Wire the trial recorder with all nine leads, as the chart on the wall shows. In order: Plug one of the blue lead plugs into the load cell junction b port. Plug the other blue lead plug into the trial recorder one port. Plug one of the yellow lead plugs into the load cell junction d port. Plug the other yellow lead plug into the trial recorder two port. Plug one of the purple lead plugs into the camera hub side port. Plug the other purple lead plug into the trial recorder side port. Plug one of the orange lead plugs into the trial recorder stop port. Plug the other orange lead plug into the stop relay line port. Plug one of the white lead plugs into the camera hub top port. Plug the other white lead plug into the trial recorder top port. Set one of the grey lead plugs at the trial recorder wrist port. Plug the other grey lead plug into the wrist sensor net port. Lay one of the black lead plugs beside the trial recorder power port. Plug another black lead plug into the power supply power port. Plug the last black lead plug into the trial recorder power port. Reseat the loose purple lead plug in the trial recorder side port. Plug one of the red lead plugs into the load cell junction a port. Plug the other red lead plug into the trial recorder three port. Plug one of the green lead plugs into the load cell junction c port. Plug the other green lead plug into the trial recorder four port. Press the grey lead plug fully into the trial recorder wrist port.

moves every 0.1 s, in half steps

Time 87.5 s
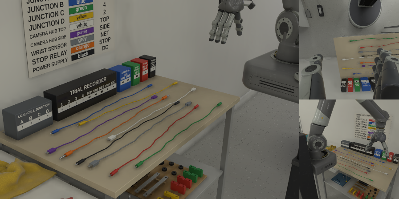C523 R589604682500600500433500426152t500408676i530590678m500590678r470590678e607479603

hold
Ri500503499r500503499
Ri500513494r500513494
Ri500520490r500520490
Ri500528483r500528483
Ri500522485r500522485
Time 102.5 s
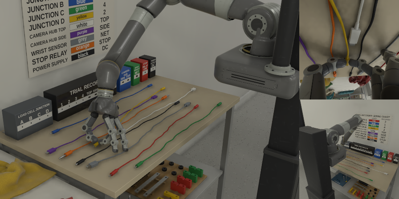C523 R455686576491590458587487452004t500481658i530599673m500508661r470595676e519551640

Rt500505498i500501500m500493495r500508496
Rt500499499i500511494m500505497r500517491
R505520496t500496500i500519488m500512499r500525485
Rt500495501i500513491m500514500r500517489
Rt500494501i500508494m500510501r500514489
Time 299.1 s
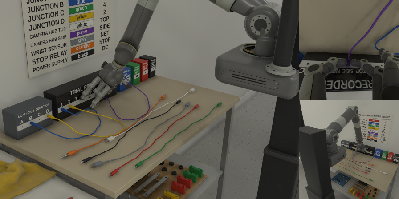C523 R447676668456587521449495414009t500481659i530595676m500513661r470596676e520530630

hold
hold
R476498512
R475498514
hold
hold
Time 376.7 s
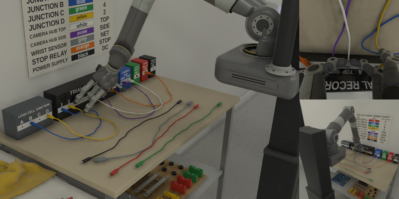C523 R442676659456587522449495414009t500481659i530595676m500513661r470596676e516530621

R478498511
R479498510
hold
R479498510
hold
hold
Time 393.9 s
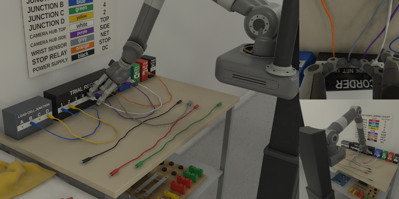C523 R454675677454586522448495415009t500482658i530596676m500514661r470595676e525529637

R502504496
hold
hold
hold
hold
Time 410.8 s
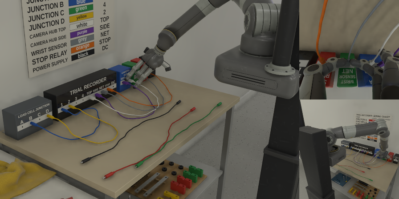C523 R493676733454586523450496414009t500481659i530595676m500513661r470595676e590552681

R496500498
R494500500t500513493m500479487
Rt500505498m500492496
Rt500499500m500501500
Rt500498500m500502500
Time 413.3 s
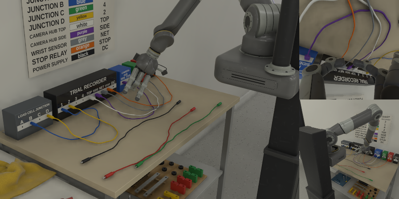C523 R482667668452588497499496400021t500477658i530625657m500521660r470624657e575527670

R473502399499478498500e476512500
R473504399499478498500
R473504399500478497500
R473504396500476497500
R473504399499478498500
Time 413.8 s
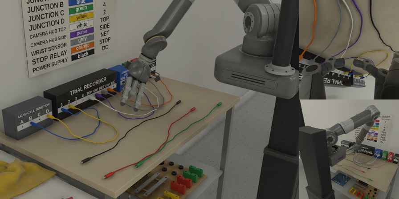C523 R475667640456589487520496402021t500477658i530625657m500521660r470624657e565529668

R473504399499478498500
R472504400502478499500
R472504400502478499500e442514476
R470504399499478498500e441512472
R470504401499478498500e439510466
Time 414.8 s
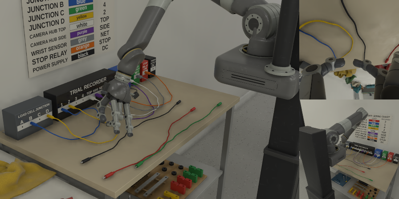C523 R460671585468590471559495419021t500477658i530625657m500521660r470624657e532535649

R472510400499476498500
R472512403500476500500
R472514410500478500500
R476516420502482499500
R484518442500488500500
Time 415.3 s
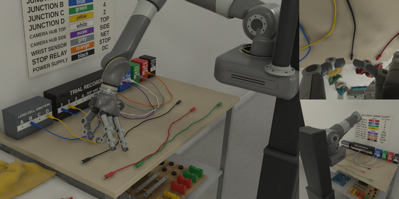C523 R453674561475590466573494432021t500477658i530625657m500521660r470624657e519545637

R491516465
R494508487
hold
hold
hold
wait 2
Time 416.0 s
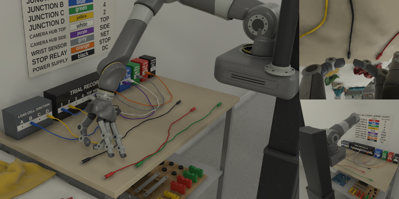C523 R451677554476590465576494435021t500477658i530625657m500521660r470624657e516548634

hold
R502514496500498500500
R502528493
R501540492501498502500
R499544493501498502500e485530486
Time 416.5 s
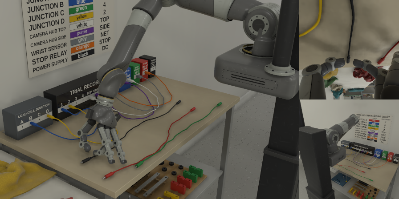C523 R452684553476591465577495436021t500477658i530625657m500521660r470624657e514551632

R502536496e492532497
R500522500e495520497
R498510501e497506497
hold
R501506502i500498502
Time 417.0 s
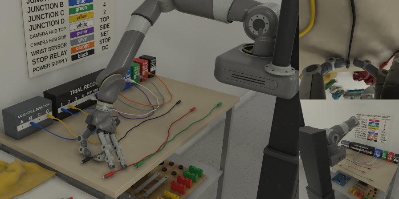C523 R451687553477591464577494436020t500477658i530627655m500521660r470624657e513556632

Ri500497502
Ri500497503
Ri500496503
hold
Ri500496504
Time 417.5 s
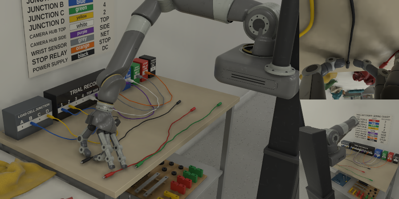C523 R451687553477591464577494436020t500477658i530626655m500521660r470624657e513556632

Ri500495504
hold
Rt500504500i500497503m500496500
Rt500505500i500498502m500495500
Ri500498502m500495500
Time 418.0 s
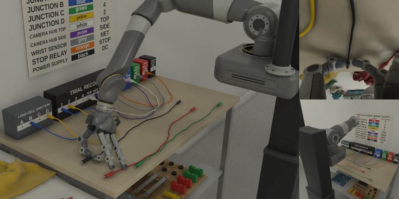C523 R451688553477591464577494436013t500481658i530626655m500517660r470624657e513556632

Rt500504500m500495500
Ri500499501m500495500
R500504503503500503500t500503500m500495500
Rt500503500m500495500
Rt500504500m500495500
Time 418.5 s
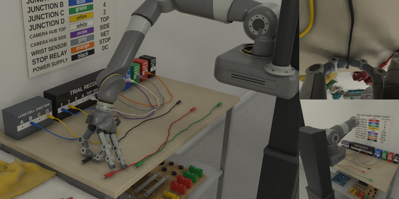C523 R452687553478591464577493436002t500485658i530625656m500510660r470624657e513557633

R498504501t500504500m500495500
Rt500504500m500495500
Rt500501499i500499501m500497498
Rt500503498i500497503m500493496r500496504
Rt500505497i500492507m500491494r500493506
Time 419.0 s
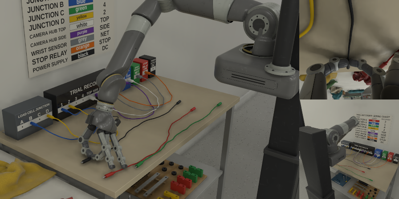C523 R452687553478591464577493436000t500486658i530626656m500509661r470623658e513556632

R498502501i500490508r500493506
R498498501r500492506
R497494503i500492507r500492506
R495490504i500492506r500492506
R497484503i500492506r500492505
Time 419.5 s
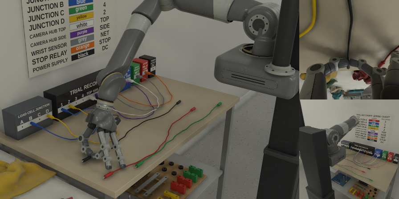C523 R452686553478591464577494436000t500486658i530619662m500509661r470611668e513555632

R498478501i500492506r500492505
R500474500i500492506r500492505
R500478500i500492505r500492504
R500486500i500492505
Ri500492505r500496502
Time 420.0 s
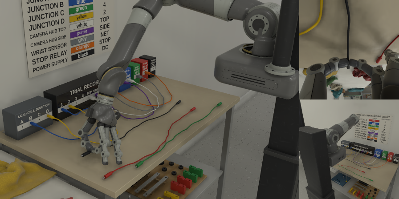C523 R452681553477591465577495436000t500486658i530606670m500509661r470599674e514550632

Ri500492505r500495502
Ri500492504
hold
hold
R502490509500502500500t500507496i500499500m500487493r500502499
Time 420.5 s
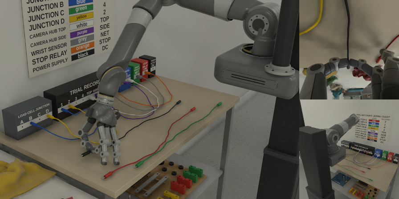C523 R452681553477591465577495436000t500486658i530597675m500509661r470595676e514550632

R507478520500508500500t500509494i500499500m500484490
R514472546499520498500t500510494i500498501r500501500
R520472572499534496500r500499500e532448525
R523476588499540496500r500498501e539446530
R526480594499540496500e543456534
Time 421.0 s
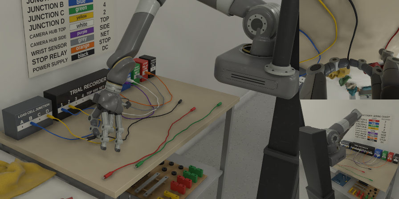C523 R456673570470591471557493418000t500486659i530595676m500509661r470595676e521539638

R526486597497540497500e548470546
R524490598497538497500e553484555
R524492598497538497500
R524494598499536498500
R524494598499536498500
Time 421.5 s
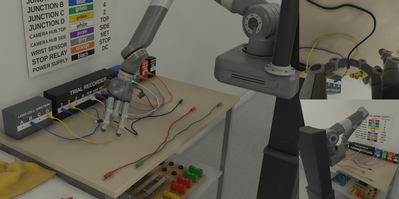C523 R462671598463591481524490403000t500486659i530595676m500509661r470595676e536534652

R524496598497536497500
R523498599497536497500
R523498599499534498500
R520498599499534498500
R520500599499534498500
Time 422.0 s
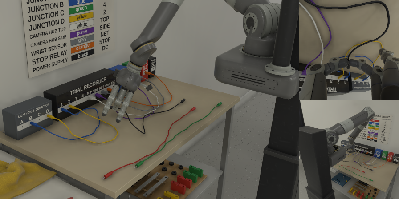C523 R468670626460591492490487401000t500486659i530595676m500509661r470595676e551533663

R520502599497532500500e550504528
R518502601497532500500e549506526
R518502601497532500500e542506522
R515504600499532498500e537504518
R515506600499530498500
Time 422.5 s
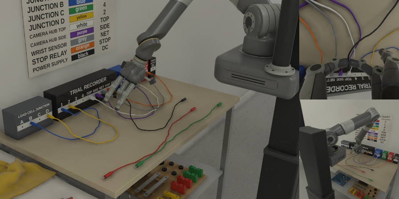C523 R473671653460592502461485409000t500486659i530595676m500508661r470595676e563534669

R514506602497530500500
R508508601498528501500
R504510597498526501500
R501512587500518500500
R499512578500510500500e512526514
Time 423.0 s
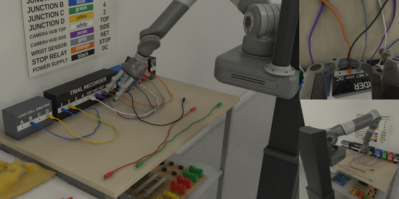C523 R474674679461592509442483420000t500486659i530595676m500508661r470595676e568537672

R493510562e512530514
R489512549e508532512
R486510533
R486508520
R492504509
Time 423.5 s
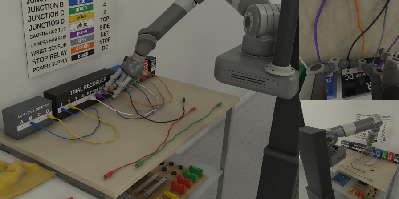C523 R471677689461592509441483421000t500486659i530595676m500508661r470595676e570545675

hold
hold
hold
hold
R500500500500502500500
hold
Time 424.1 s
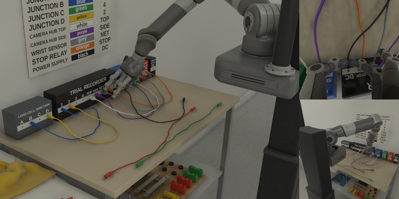C523 R471677690461592509441483421000t500486659i530595676m500508661r470595676e569545675

hold
hold
R494498502
R490498506
R488500508
R490500506500498500500
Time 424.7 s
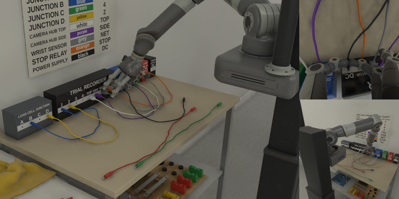C523 R469677691461592509441483421000t500486659i530595676m500508661r470595676e569546675

R493498504
R495498504
R497502503i500499500m500487492
R497502503
R495502504500498500500
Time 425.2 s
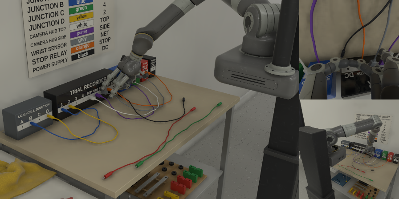C523 R468677692461592509441483421000t500488657i530594676m500505659r470595676e568548675

R495500504500496500500
R495500504500494500500
R495498504500494500500
R498498501500496500500t500504498i500493503m500493496r500493503
Ri500494503r500494502
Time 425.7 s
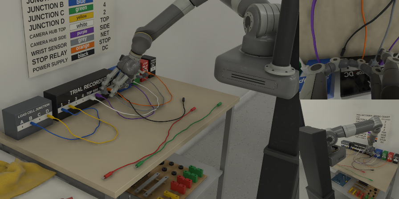C523 R467676693461592507445483418000t500488657i530593677m500505659r470594677e569550676

R500500500t500507496i500501500m500488493r500499500
Rt500508496m500486492r500503499
hold
Rm500487492r500503499
Rt500510494i500502499m500485490r500502499
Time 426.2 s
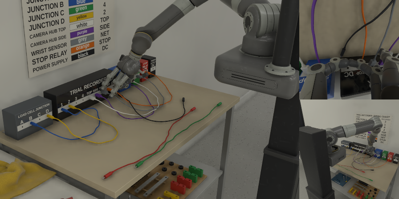C523 R467676693461592507445483418000t500488657i530594677m500505659r470593677e569550676

R497500503500496500500t500514491i500502499m500478484r500502499
R494498505500494500500m500477484
R494498505500496500500m500478484
R493498504500498500500t500511493i500493503m500483487r500493503
R491498505t500507495i500491504m500489491r500491504
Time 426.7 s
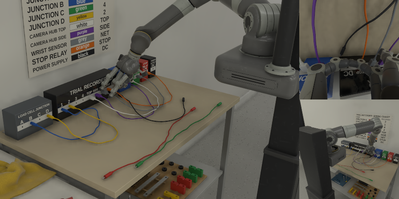C523 R465676693461592505449483416000t500488657i530592677m500505659r470593677e569552677

R490498506t500502497i500491503m500495495
R488498510t500507495i500498500m500487491r500496501
R488498513t500512492i500505498m500479485r500501499
Rt500513492m500478485r500502499
R489498509t500513492i500505498r500502499
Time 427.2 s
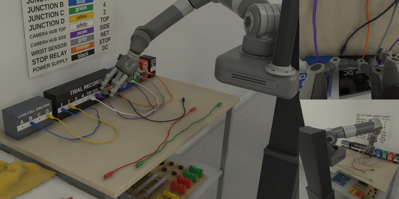C523 R465676694461592505451483414000t500488656i530592677m500505658r470593677e570553677

R490498506498508501500
Rt500514493m500478486
hold
Ri500501500r500501500
R495496504t500514492m500477485
R500498500t500512492i500498501m500480486r500498501
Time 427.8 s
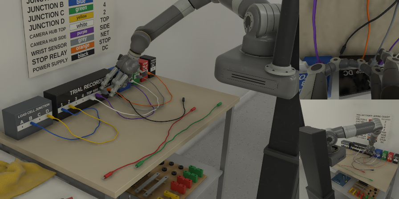C523 R465676694460592504451483414000t500489657i530595676m500505659r470593677e570554677

R502500499t500508494i500492503m500486490r500491503
Rt500504497i500491503m500492494
Rt500500499i500491503m500498498r500491503
Rt500505497i500501500m500490494r500498501
Rt500511493i500508497m500481487r500504499
